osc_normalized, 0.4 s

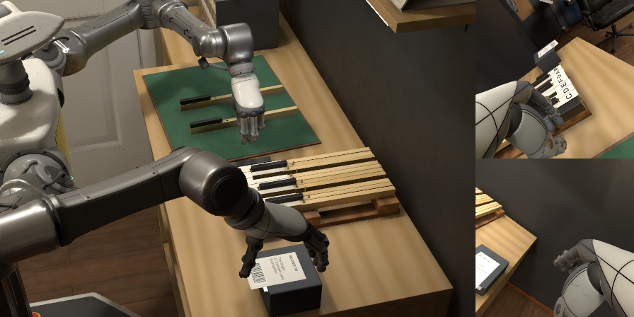R 471 -513 287, 0 0 -100, 100 0 0, 104, tips 9 -10 133, 25 112 135, 7 113 135, -11 113 131. L 554 80 102, 1 0 -100, -9 100 -1, 18, tips 16 -34 134, 26 -67 135, 7 -67 135, -11 -43 71. Base. Camera 228 -1284 1152, 17 76 -63, 97 -23 -1

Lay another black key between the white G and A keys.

[0.000, 0.000, 0.000, 0.000, 0.000, 0.000, -1.00, 0.000, 0.000, 0.000, 0.000, 0.000, 0.000, 0.000, 0.000, 0.000, 0.000, 0.000, 0.000, -0.165, 0.583, -0.114, 0.000, 0.000, 0.000, 0.65, 0.000, 0.000, 0.000, 0.000, 0.000, 0.000, 0.000, 0.000, 0.000, 0.000, 0.000, 0.000, 0.000, 0.000, 0.000]
